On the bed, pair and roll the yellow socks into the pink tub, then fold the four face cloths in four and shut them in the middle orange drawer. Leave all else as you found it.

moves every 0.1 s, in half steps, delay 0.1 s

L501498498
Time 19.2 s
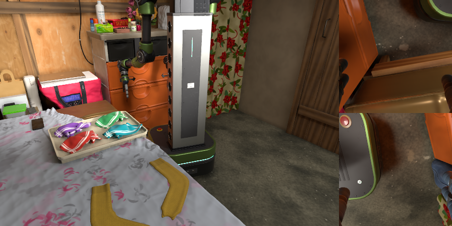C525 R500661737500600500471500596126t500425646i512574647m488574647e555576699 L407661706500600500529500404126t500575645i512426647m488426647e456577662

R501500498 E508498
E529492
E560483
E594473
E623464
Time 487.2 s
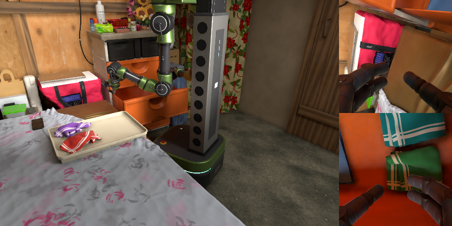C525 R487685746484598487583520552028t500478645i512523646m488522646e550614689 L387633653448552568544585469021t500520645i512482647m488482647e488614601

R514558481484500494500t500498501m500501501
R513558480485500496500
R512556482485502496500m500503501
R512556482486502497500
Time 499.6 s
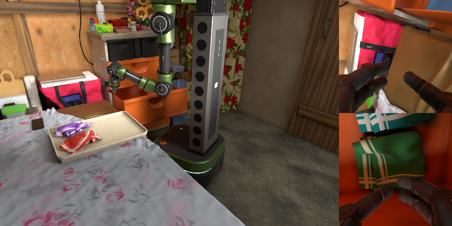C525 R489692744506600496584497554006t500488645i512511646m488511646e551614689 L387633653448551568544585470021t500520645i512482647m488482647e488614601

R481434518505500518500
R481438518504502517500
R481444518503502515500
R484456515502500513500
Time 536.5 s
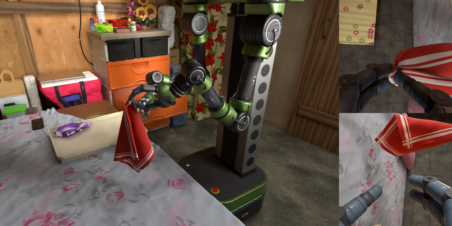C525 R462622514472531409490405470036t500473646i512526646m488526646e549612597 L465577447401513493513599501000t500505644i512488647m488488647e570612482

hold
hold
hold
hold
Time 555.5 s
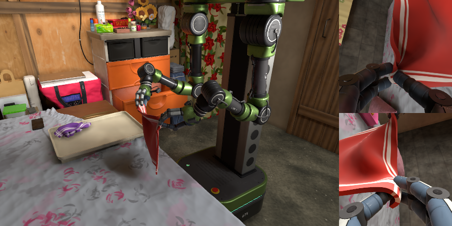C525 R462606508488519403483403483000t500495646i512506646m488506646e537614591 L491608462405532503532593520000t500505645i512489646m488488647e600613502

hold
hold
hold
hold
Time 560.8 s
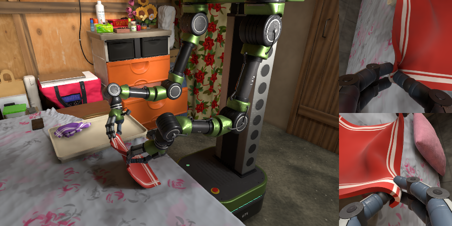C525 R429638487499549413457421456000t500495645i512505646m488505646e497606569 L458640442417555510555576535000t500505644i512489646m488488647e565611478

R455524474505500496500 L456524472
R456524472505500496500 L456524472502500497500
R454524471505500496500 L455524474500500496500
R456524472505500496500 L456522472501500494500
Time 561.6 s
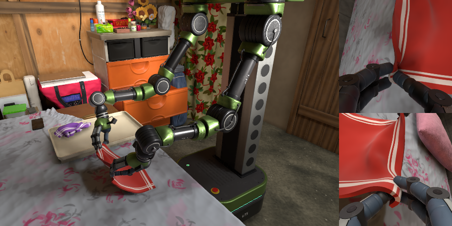C525 R415646478501553415454425452000t500495645i512505646m488505646e481595559 L443647433420558512558573537000t500505644i512489646m488488647e550603468

R484506491 L484506491501500498500
L493502496
R498500499
hold
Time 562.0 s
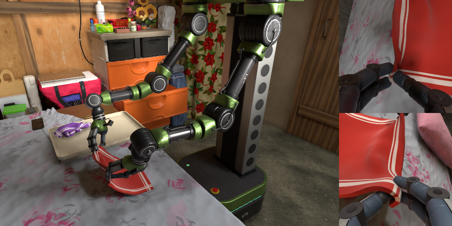C525 R413647477501554416453426452000t500495645i512505646m488505646e479593558 L441649431420559512559572537000t500505644i512489646m488488647e548602466

hold
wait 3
R507504504 L502504501
R512510507 L503510502
R518518513 L506518506
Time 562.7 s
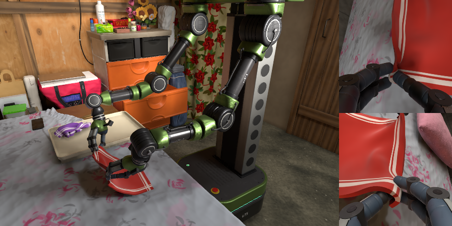C525 R413648477501554416453426452000t500495645i512505646m488505646e479593558 L441649431420559512559572537000t500505644i512489646m488488647e548602466

R523522516 L509524508
R530528520503498499500 L513528510
R534530522 L516530512
R537530524 L520532514
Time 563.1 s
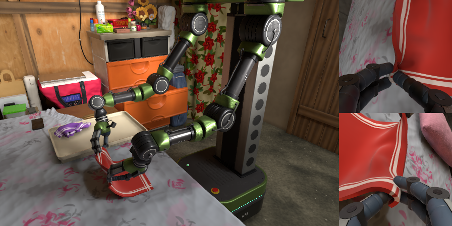C525 R417652479501555416453426451000t500495645i512505646m488505646e483597560 L443653432420559512559572537000t500505644i512489646m488488647e549603467

R539530525 L522530515
R541526526501500498500 L525528517
R541524526 L530524520501500498500
R542522527504500498500 L535522523
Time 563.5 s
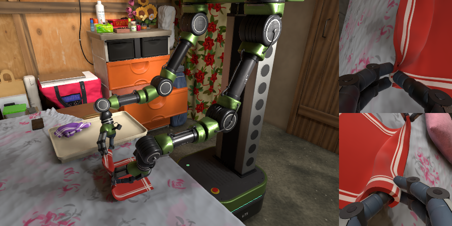C525 R423657483502555417453427450000t500495645i512505646m488505646e489601564 L446658435420559512559572537000t500505644i512489646m488488647e553605470

R542520527504500498500 L539520525
R542520527504500498500 L542520527501500498500
R542520527503500495500 L543520525
R542522527 L543520525504500498500
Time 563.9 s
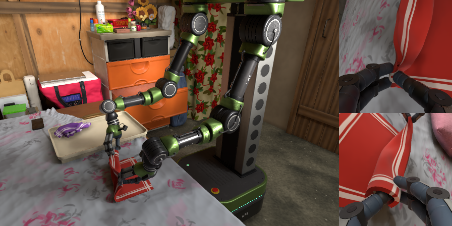C525 R429660487502557418452429449000t500495645i512505646m488505646e495605567 L452662439421560512559571537000t500505644i512489646m488488647e558608474

R541522526503500495500 L541522526505500496500
R541526526 L541524526
R539526525504500498500 L539524525503500495500
R541528526504500498500 L539524525
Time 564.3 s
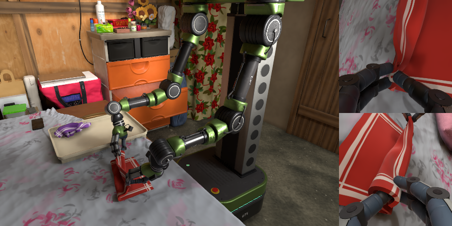C525 R436664492504558419450431448000t500495645i512505646m488505646e500608570 L459666443422561513561569539000t500505644i512489646m488488647e564610477

R541526526504500498500 L539522525502500497500
R540524523 L539520525
R538524522504500498500 L535518523501500498500
R531518518 L531514518
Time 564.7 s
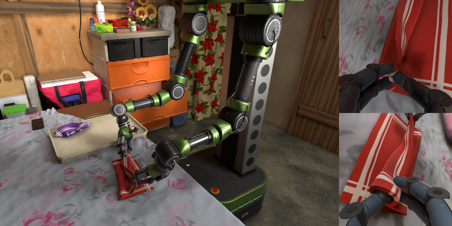C525 R442669496505560420449432447000t500495645i512505646m488505646e505610573 L465669447423562514562568540000t500505644i512489646m488488647e569612480

R525516517 L524510514501500498500
L516506509
hold
hold
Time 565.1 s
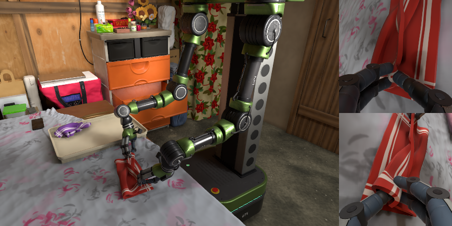C525 R446671498505560420449433446000t500495645i512505646m488505646e508611575 L468671449423563514562567540000t500505644i512489646m488488647e571613482

hold
R500496500500494504500
R499494497499490509500
R494490494499482518500
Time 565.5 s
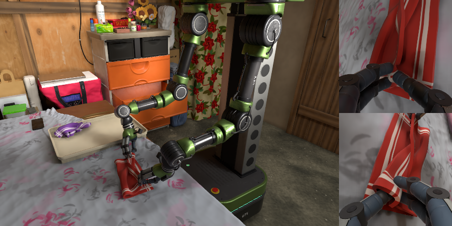C525 R446671498506560421451432445000t500495645i512505646m488505646e508611575 L468671449424563514563567540000t500505644i512489646m488488647e571613482

R493486492500476523500 L500496500
R491484492502472529500
R492484491502470533500
R489484491501468535500 L500496500
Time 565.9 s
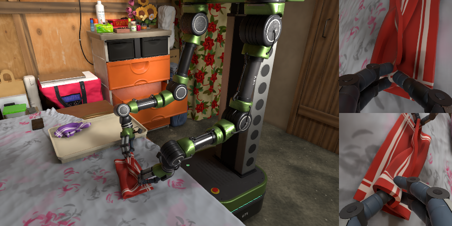C525 R444669497508562422470427439000t500495645i512505646m488505646e508611574 L468671449424563514563567540000t500505644i512489646m488488647e571613482

R489484491501466535500
R487484490501466535500 L500496500
R488486489501466535500 L500496500
R488486489499466534500 L500496500
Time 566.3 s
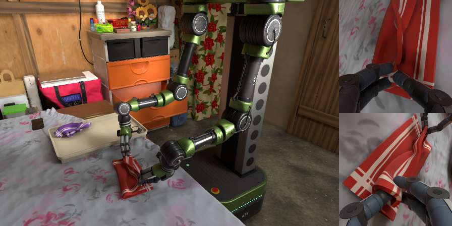C525 R442667495511563423497423436000t500495645i512505646m488506646e508611573 L468671449424563514563567540000t500505644i512489646m488488647e571613482

R487486490499466534500 L500494500
R485486489497466533500
R485486489497466533500 L500494500
R485488489497466533500
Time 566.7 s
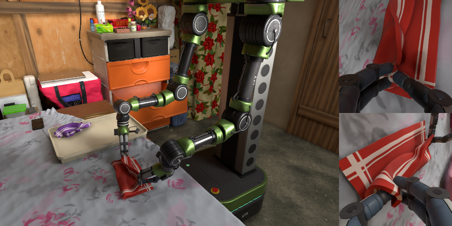C525 R440665493514565425523424439000t500495645i512505646m488506646e508610572 L468670449424563514563567540000t500505644i512489646m488488647e571612482

R485488489497466533500 L498496499
R487490490497466533500
R487490490497466533500 L500496500
R490492494497464533500
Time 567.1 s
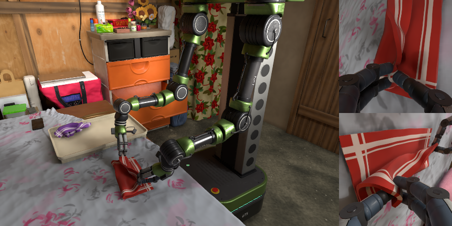C525 R438663491516566427547430447000t500495645i512505646m488506646e508610572 L468670449424563514563567540000t500505644i512489646m488488647e571612482

R491496495497464533500
R493498496497464533500
R495498497496464532500
R495498497496464532500
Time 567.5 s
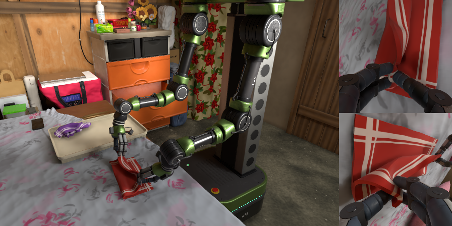C525 R436663490519568429569439460000t500495645i512505646m488506646e509611572 L468669449424563514563567540000t500505644i512489646m488488647e571612482

R497500498494464531500
R497500498494464531500
R497500498494464531500
R498500499494464531500
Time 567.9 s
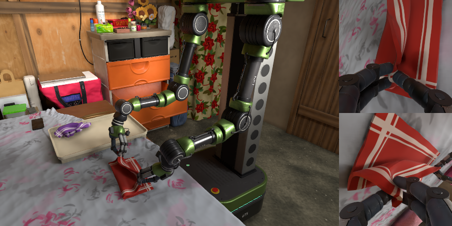C525 R436663490522569431585452478000t500495645i512505646m488506646e510611573 L468670449424563514563567540000t500505644i512489646m488488647e571612482

R499502502494464531500
R506506506494464531500 L502500501
R511512509494464531500 L503502502
R520518514492464530500 L505504503
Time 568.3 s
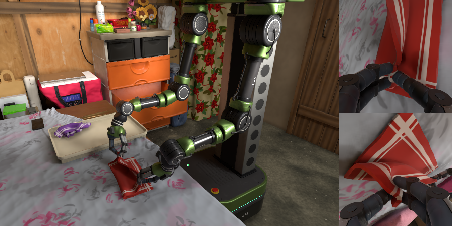C525 R436664490524571433594467498000t500495645i512505646m488506646e511612575 L468670449424563514563567540000t500505644i512489646m488488647e571612482

R524520518492464530500 L507504504
R527522522492468526500 L509506505
R528524523494474519500 L509506505
R528524523496480516500 L509506505
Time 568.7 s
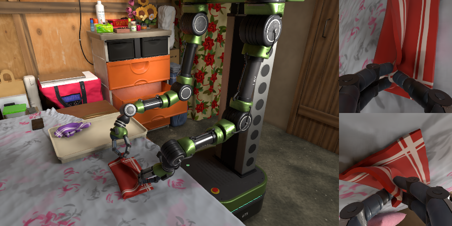C525 R440668493526572435597481517000t500495645i512505646m488506646e515613578 L469671449424563514563567540000t500505644i512489646m488488647e572613482

R529522521496486511500 L509506505
R524516518498488508500 L509504505
R522512515499492506500 L507504504
R513508510
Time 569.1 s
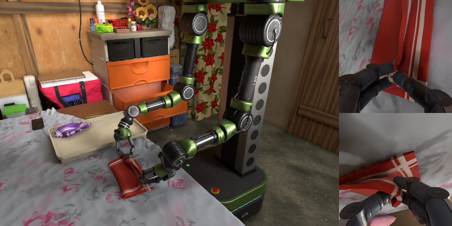C525 R444671497527572436596486524000t500495645i512505646m488506646e519613581 L470672450424563514563567540000t500505644i512489646m488488647e573613483

hold
hold
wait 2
R505500503 L503500502501502498500
R509502505 L505500503
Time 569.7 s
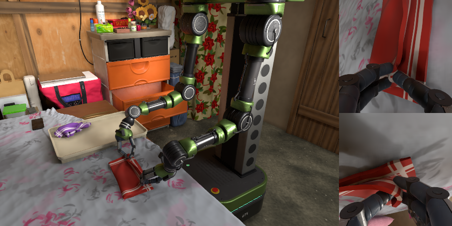C525 R445672497526572436596487525000t500495645i512505646m488506646e520614581 L470672450424563514563567540000t500505644i512489646m488488647e573613483

R512502507 L507502504
R512502507 L507502504
hold
R505500503
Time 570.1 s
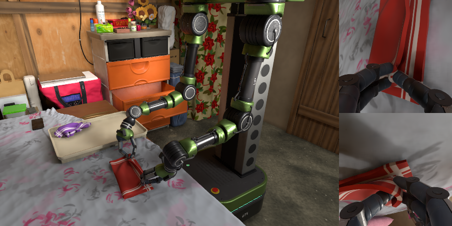C525 R447673498526572436596487525000t500495645i512505646m488506646e522614582 L471673451424563515563566540000t500505644i512489646m488488647e573613483

hold
hold
hold
R501498503t500524485i500482490m500481490 L502500501497500501500t500478486i500519491m500521491
R501496503t500510493i500494495m500493495 L503498502t500491494i500509495m500510495
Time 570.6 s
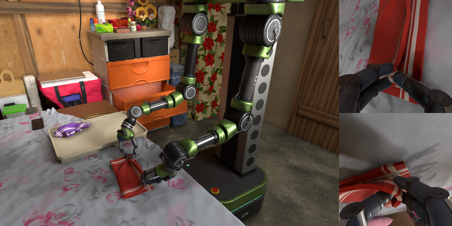C525 R447673498526572436596487525000t500495645i512505646m488506646e522614582 L471673451424563515563566540000t500505644i512489647m488488647e573613483

R502496504t500492499i500508499m500507499 L506498501497498501500t500508500i500498499m500498499
R503496506t500486500i500513500m500512500 L508496502t500514501i500493500m500494500
R504496509t500484501i500513501m500513501 L510496499t500516502m500493501
R505496512t500489501 L513494498i500494501m500494501
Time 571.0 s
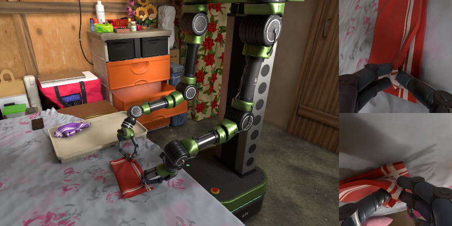C525 R447672499526572436596487525014t500484645i512515646m488515646e522614583 L472673451424563514563567539015t500516645i512484646m488484646e575613484

R508496518t500496501i500503501m500504501 L518496497t500504500m500498500
R510496527m500500501 L527496497i500499500
R510494538t500501500m500499500 L540496495t500498500
R510488547 L552492493
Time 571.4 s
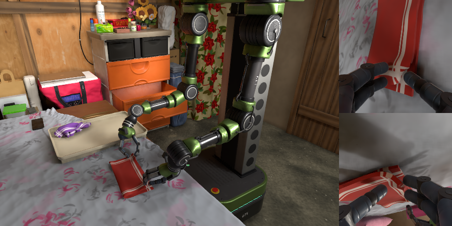C525 R448672503526572436596487525021t500480646i512519647m488519647e525614585 L476672450424563514563567539021t500520645i512482647m488482646e577614486

R506474550 L561480491
R502460545 L559466490
R496452535497504494500 L551458488
R497454526495508488500 L540458486
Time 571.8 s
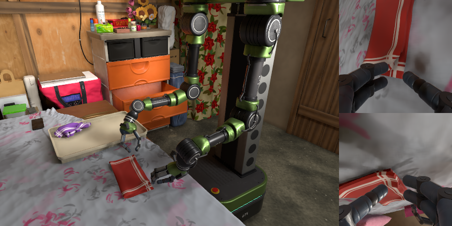C525 R449667510526572436596487525020t500481645i512518647m488518647e529614587 L486668449424563514563567539020t500519645i512482646m488482646e583614489

R495462518491516479500 L526464487499500502500
R496474511488524472500 L518474489497498501500
R496484507485528466500 L511482493
R496490502484530463500 L508486493497498501500
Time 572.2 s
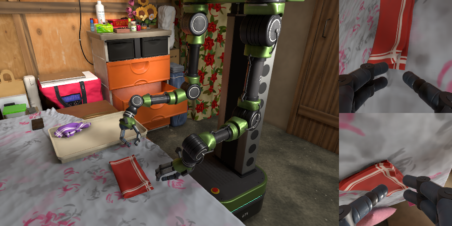C525 R448662512528564429596475515020t500481645i512518647m488518647e529614587 L489663447423563513562568539020t500519645i512482646m488482646e585614491

R496492502484530463500 L507488492496498502500
R496492500484530463500 L504488493
R497492501484530463500 L504488493496498502500
R496492502485530462500 L506486494
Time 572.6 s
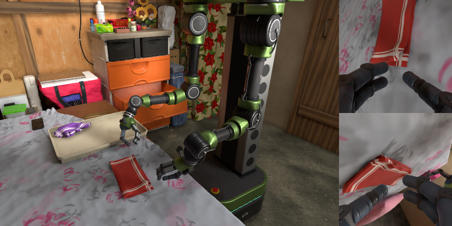C525 R447660512527552419590456502020t500481645i512518647m488518647e529614587 L490661446423563511561569539020t500519645i512482646m488482646e585614491

R498492503487530463500 L507486492497498501500
R498490503487530463500 L507486492497498501500
R499490502487530463500 L507486492497498501500
R497490501484532463500 L507486492496498502500
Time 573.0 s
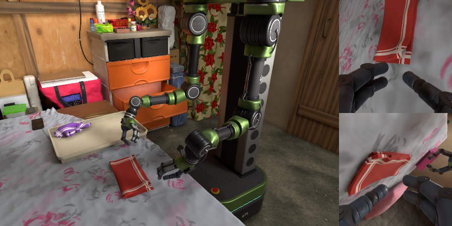C525 R447659512523540411578438492020t500481645i512518647m488518647e529614587 L491659444422562509561570538020t500519645i512482646m488482646e586614492

R497490501485530462500 L507486492
R497490501485530462500 L507486492496498502500
R497490501487530463500 L508486491497496501500
R499490502487530463500 L508484491497496501500
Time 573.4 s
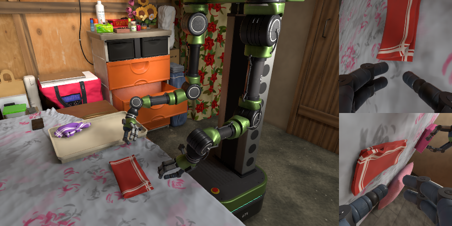C525 R446657512514528405560422485020t500481645i512518647m488518647e530614588 L492657443422562507559571538020t500519645i512482646m488482646e587614493

R499490502487530463500 L508484491497496501500
R497490501487530463500 L508484491496498502500
R497490501488530461500 L508486491496498502500
R497488498488530461500 L508484491496498502500
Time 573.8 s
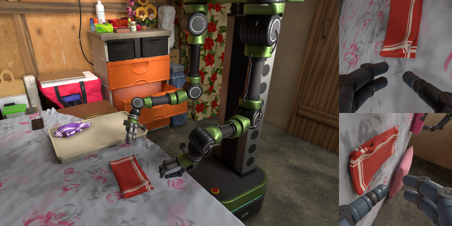C525 R445655512503520402539410483020t500481645i512518647m488518647e532614588 L493655441421561505558572537020t500519645i512482646m488482646e587614493

R498488499488530461500 L507484492
R498490499488528461500 L507484492497498501500
R498490499488528461500 L508484491496498502500
R498490499489528464500 L508484491
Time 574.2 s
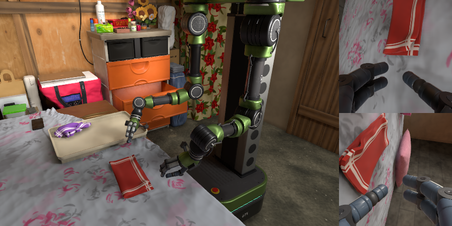C525 R444653512490514402515402484020t500481645i512518647m488518647e534614589 L494652440421561503557573537020t500519645i512482646m488482646e587614493

R498492499493520473500 L507488492497498501500
hold
hold
hold
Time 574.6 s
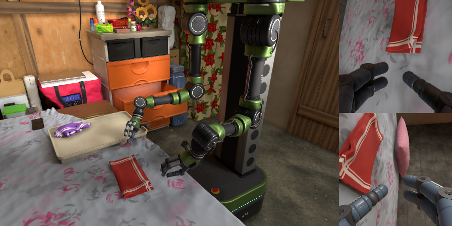C525 R444653512483513402502401486020t500481645i512518647m488518647e535614589 L495651439420561501557574537020t500519645i512482646m488482646e588614494

hold
R500494500497510489500 L504494498499498502500
R498490499493518475500 L506488494497498501500
R499488497492526466500 L507484492496498502500
R499488497490528462500 L508482491496498502500
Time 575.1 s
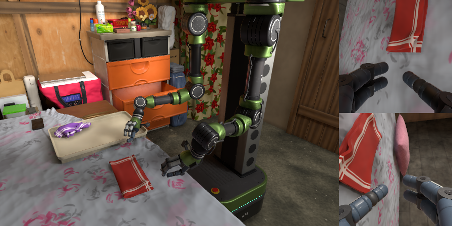C525 R443652512478513403494401488020t500481645i512518647m488518647e536614589 L495650438420560500556574536020t500519645i512482646m488482646e588614494

R498488496491528460500 L509484492496498502500
R498486496491528460500 L510482490496498502500
R498486496493528459500 L510482490496496502500
R498486496493528459500 L509482489496496502500
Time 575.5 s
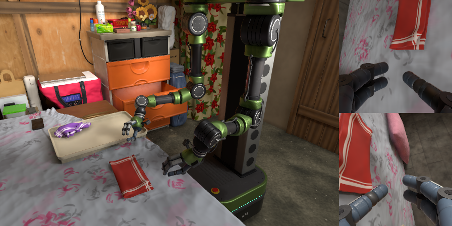C525 R443650511466515407471404496020t500481645i512518647m488518647e537614590 L496647436419559498555576535020t500519645i512482646m488482646e588614495

R496486495493528459500 L509482489
R496488495493528459500 L509482489495498501500
R496486495493528459500 L509480489495498501500
R496486495494528458500 L509480489495496501500
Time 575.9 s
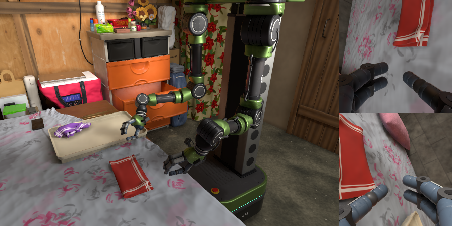C525 R441648510456521413450414505020t500481645i512518647m488518647e538614590 L498645434419558496554577535020t500519645i512482646m488482646e589614495

R496486495496528459500 L509480489
R494486494496528459500 L509480489496496502500
R494486494496528459500 L509480489
R495486493498528460500 L509480489496498502500
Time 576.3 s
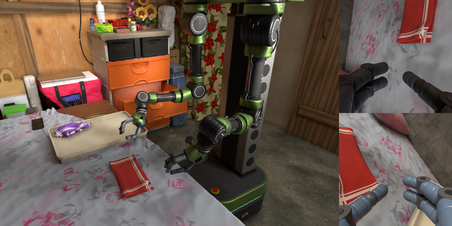C525 R440646509448530420433428516020t500481645i512518647m488518647e537614590 L499642432419558493552578534020t500519645i512482646m488482646e589614495

R493484492499528458500 L509480489495498501500
R493486492499528458500 L509480489495496501500
R493486492499528458500 L509480489495496501500
R493486492501526459500 L510480490496496502500
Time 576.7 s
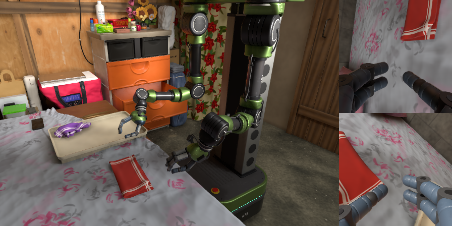C525 R439644508445543428421445528020t500481645i512518647m488518647e534614589 L500639430418557490551579533020t500519645i512482646m488482646e589614496

R492484491501526459500 L511480488496496502500
R492486491502526457500 L511480488496498502500
R492486491503528458500 L509482489495498501500
R492486491503526458500 L509480489495498501500
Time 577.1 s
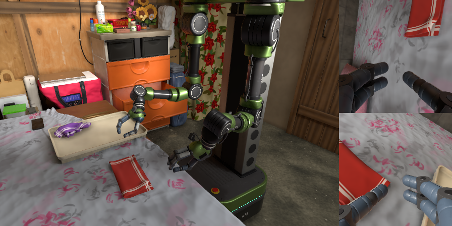C525 R438643507446556437416465540020t500481645i512518647m488518647e529614587 L502636428418556487550581532020t500519645i512482646m488482646e589614496

R493486489505526459500 L509480489495496501500
R493486489506526457500 L509480489496496502500
R493486489506526457500 L509480489496496502500
R492486491509526457500 L509480489496498502500
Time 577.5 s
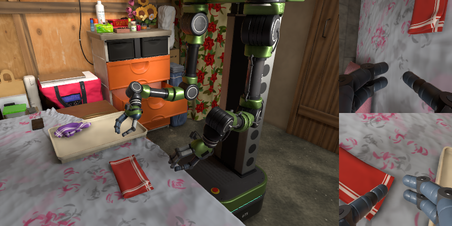C525 R436641505453570447416483552020t500481645i512518647m488518647e522614583 L503633426418555484548582531020t500519645i512482646m488482646e589614496

R490488490509526457500 L509480489496498502500
R490488490509526457500 L509482489496498502500
R491488488510526458500 L509482489496496502500
R491488488512524459500 L509482489496496502500
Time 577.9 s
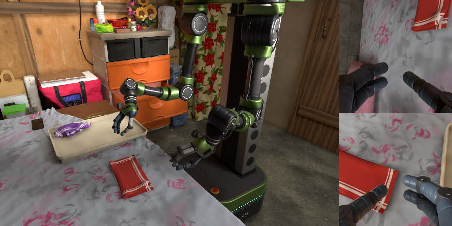C525 R435640504464583457423500564020t500481645i512518647m488518647e514613579 L504630424417553482547583530020t500519645i512482646m488482646e589614496

R491488488514524460500 L509482489
R490488490514522460500 L509482492495498501500
R490490490514522460500 L507484492
R492490491512520463500 L508486493497498501500
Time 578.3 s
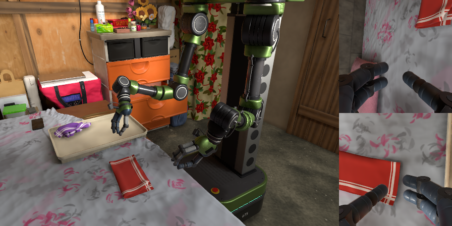C525 R434638502479592468433511574020t500481645i512518647m488518647e505610573 L506627423417552480546584529020t500519645i512482646m488482646e589614496

R493492492511518469500 L506488494497498501500
R494492494509514475500 L505490496
L504492498
R498496499502504492500
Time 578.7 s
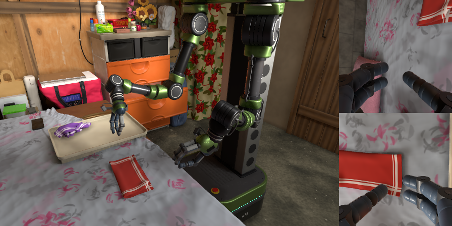C525 R433637501493597475443517581020t500481645i512518647m488518647e499607570 L506625422417552478545585528020t500519645i512482646m488482646e588614495

hold
hold
hold
R503508499503502499500t500492500i500508500m500509500
R504518498t500487500i500513500m500513500
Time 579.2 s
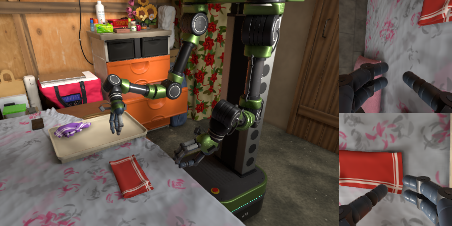C525 R433637500495597476444518581020t500480645i512518647m488518647e499607570 L507625421417551478545585528020t500519645i512482646m488482646e588614495

R506532494505502499500
R509542492506504497500t500493500
R511550488509504496500
R511556488509506496500
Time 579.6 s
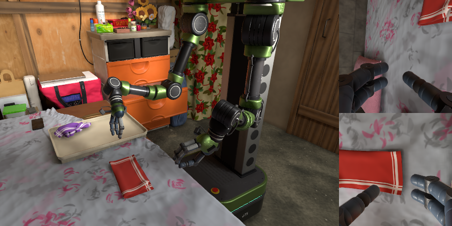C525 R434642499496598479446516583045t500468645i512531647m488530647e499607569 L507625421417552478545585528020t500519645i512482646m488482646e588614495

R510558487509506496500
R510558487509506496500
R510558487510504494500
R511560488510504494500
